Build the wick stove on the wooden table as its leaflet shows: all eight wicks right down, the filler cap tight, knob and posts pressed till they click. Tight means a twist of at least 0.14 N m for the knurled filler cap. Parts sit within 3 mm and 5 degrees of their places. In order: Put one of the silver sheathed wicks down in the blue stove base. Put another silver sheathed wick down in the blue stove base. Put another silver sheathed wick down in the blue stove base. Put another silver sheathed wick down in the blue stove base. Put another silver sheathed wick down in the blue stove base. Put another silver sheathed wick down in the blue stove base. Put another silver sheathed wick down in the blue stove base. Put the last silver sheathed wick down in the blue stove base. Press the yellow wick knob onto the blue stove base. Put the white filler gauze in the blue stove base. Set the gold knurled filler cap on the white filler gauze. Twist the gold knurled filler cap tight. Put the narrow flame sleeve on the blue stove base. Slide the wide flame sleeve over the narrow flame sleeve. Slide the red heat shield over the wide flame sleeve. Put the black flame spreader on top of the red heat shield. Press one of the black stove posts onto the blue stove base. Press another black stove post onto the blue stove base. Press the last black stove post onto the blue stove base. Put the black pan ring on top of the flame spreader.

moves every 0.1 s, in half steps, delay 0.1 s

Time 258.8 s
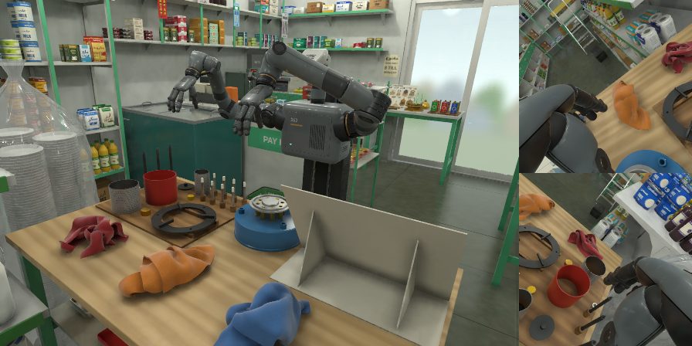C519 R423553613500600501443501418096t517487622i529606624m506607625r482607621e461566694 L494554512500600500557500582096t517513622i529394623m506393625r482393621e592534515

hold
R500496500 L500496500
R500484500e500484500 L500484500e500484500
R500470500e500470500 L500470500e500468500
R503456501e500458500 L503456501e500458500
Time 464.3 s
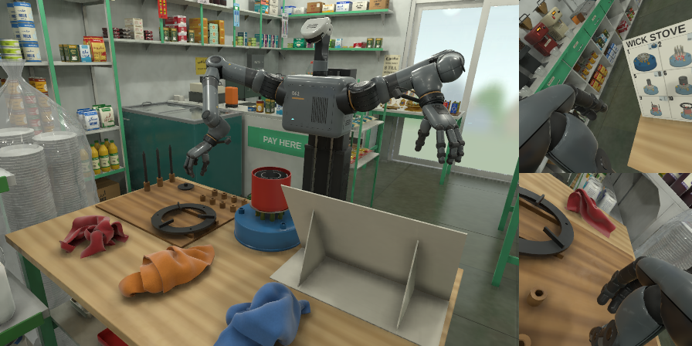C519 R434619586494600497416493446028t516525623i526570625m506569624r487540566e449513667 L623561475500600500482500598096t517513622i529394623m506393625r482393621e670503572

R448528540504500494500
R463520529502500495500
R474514521503500496500
R487506510
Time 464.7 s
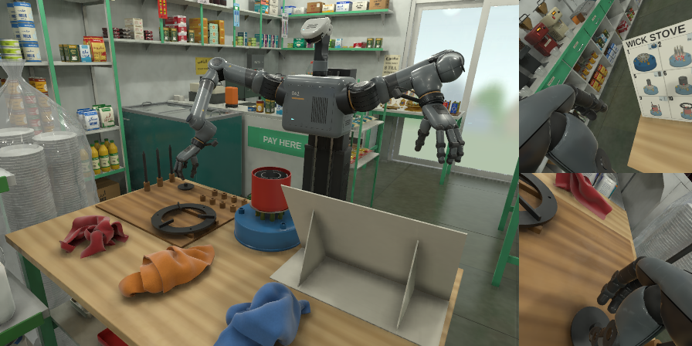C519 R422625596499600499416499445028t516525623i526570625m506569624r487540566e451515672 L623561475500600500482500598096t517513622i529394623m506393625r482393621e670503572

R496500502500500500500
hold
hold
R500500500
R500502500t501502500i500497500m500498500
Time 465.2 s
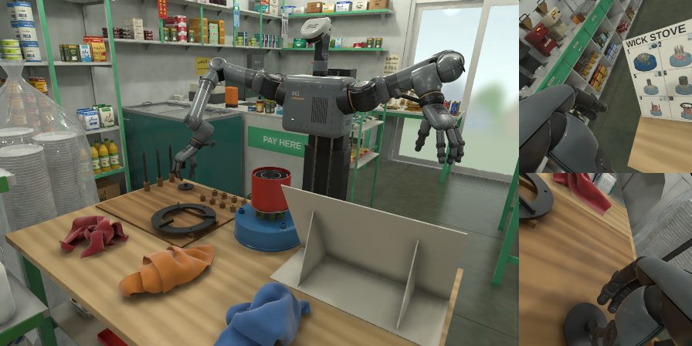C519 R421626597500600500416500445028t516525623i526570625m506569624r487540566e451515672 L623561475500600500482500598096t517513622i529394623m506393625r482393621e670503572

R501512502t501505500i500495500m500496500
R501524502
R501530502i500495500m500496500
R500530500t500503500i500495500m500496500
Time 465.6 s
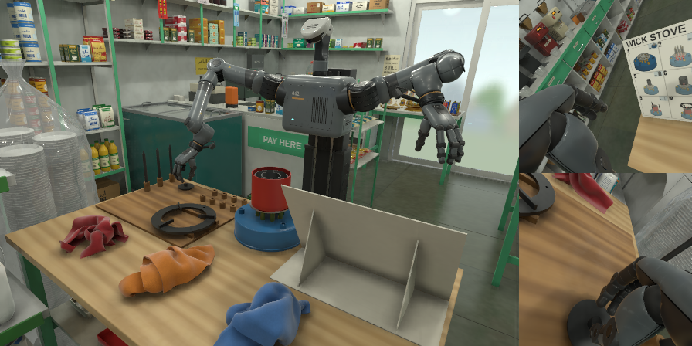C519 R421630597500600500416500445020t517529623i525565625m506565624r487540566e450516670 L623561475500600500482500598096t517513622i529394623m506393625r482393621e670503572

R500520500i500495500m500496500
R500510500t500503500i500495500m500496500
Rt500503500i500495500m500496500
R501502502t500503500i499495500m500496500
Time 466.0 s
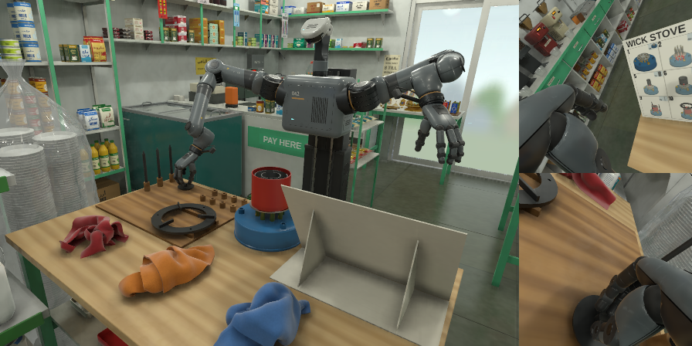C519 R421633597500600500416500445012t517532623i525559625m506561624r487540566e448517667 L623561475500600500482500598096t517513622i529394623m506393625r482393621e670503572

Rt499504500i499494500m500501500
Rt500501500i500498500m500499500
R500500500t500505499i500497499m500497499r500500499
Rt501506498i500497498m500495498r500500497
Rm500496498
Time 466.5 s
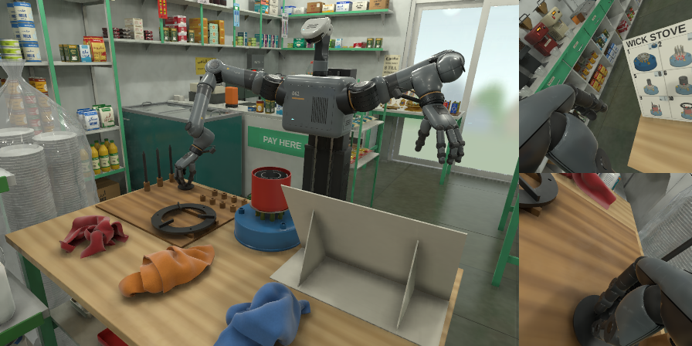C519 R421634597500600500416500445009t517533624i524557625m506560625r487540566e448517667 L623561475500600500482500598096t517513622i529394623m506393625r482393621e670503572

Rt501508498i500495498m500495498r500500497
R500496500r500500497
R500482500
R504464498r500500497
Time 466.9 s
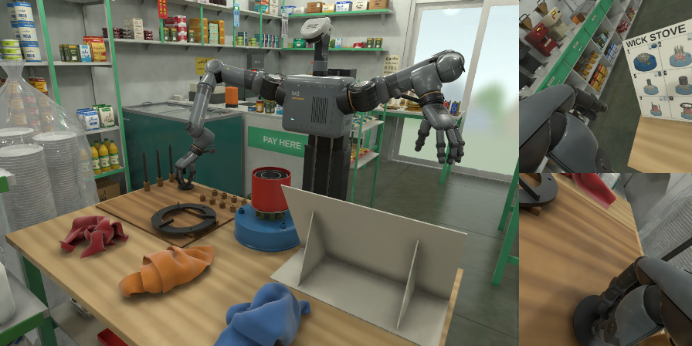C519 R421633597500600500416500445007t517533623i524556625m506559624r487541562e448517667 L623561475500600500482500598096t517513622i529394623m506393625r482393621e670503572

R513448490
R524436475t501508498r500501497
R540434459500498500500t501509497m500495498
R553438444t501511497i500495498m500494498r500501498
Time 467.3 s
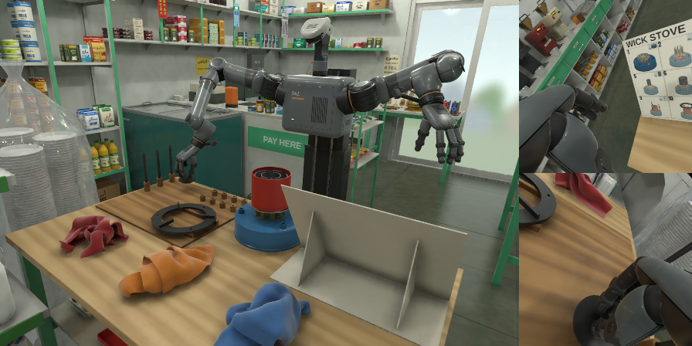C519 R423623595500600500416500445007t517533624i524556625m506559624r487541559e451515673 L623561475500600500482500598096t517513622i529394623m506393625r482393621e670503572

R560446436500498500500r500501498
R563452432
R567456431500498500500r500501499
R568460433
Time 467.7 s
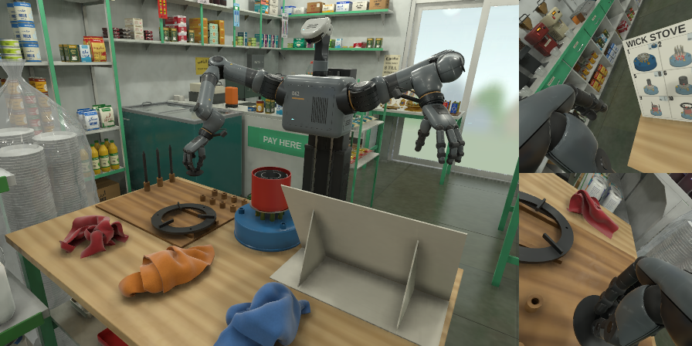C519 R436611581500600500417499444006t517534623i524555624m506559625r486542557e450513669 L623561475500600500482500598096t517513622i529394623m506393625r482393621e670503572

R567460431500498500500
R569460430
R569460430500496500500
R567462431e500482416
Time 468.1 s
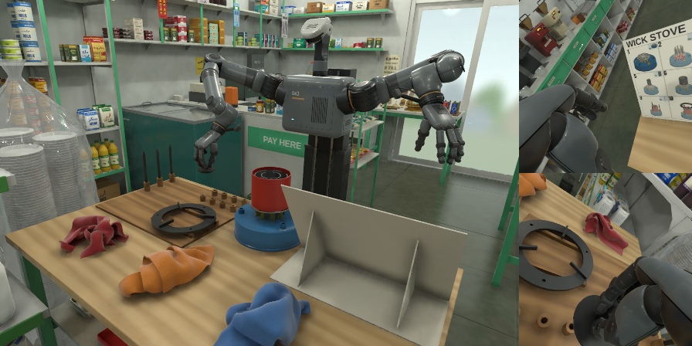C519 R451601566499600500418499443006t517534623i524555624m506559625r486543556e447510654 L623561475500600500482500598096t517513622i529394623m506393625r482393621e670503572

R567462431499498498500e506478415
R567460431499498498500
R569460432
R569460432500498500500
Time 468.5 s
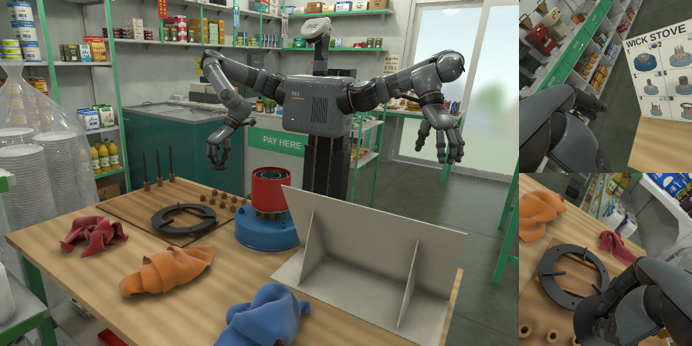C519 R466593550500600500419500442006t517534623i524555624m506559625r486543556e448506635 L623561475500600500482500598096t517513622i529394623m506393625r482393621e670503572

R567462431
R567460431500498500500
R568460433
R569462432500498500500e543486427
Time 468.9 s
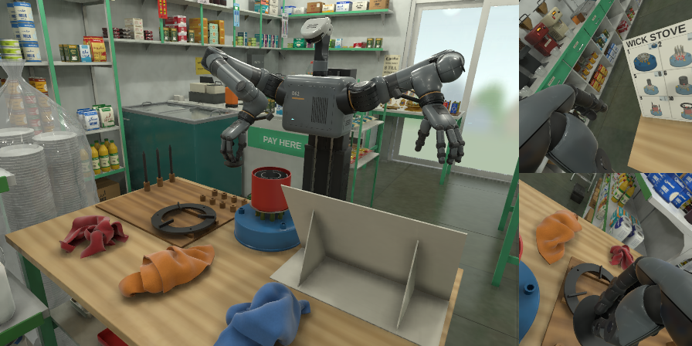C519 R481584535500600500419500441006t517534623i524555624m506559625r486543556e454503617 L623561475500600500482500598096t517513622i529394623m506393625r482393621e670503572

R567462431499496498500e548484433
R567460431e551492434
R566464433498498501500
R566468433
